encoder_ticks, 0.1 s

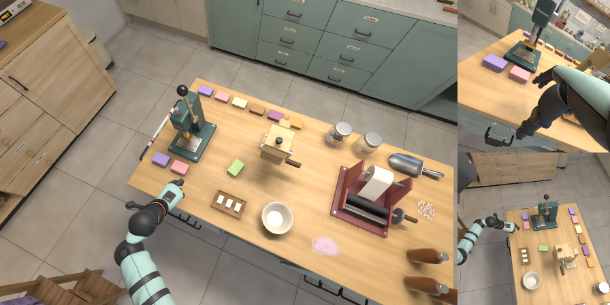R joints -63 2 88 56 -51 14, 334 309 974, 4 16 -99, 100 -9 2, 96, tips 15 -10 124, 26 105 125, 5 104 125, -11 40 66, -27 38 59. Torso joints 539. Base. Camera 255 24 1802, 38 17 -91, 41 -91 0
1333,2068,3054,2690,1470,2212,96,15,-10,124,26,105,125,5,104,125,-11,40,66,-27,38,59,539,0,0,2048

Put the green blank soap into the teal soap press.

1465,2009,3090,2496,1517,2339,96,15,-10,124,26,103,125,5,104,125,-11,40,66,-27,38,60,539,0,0,2048
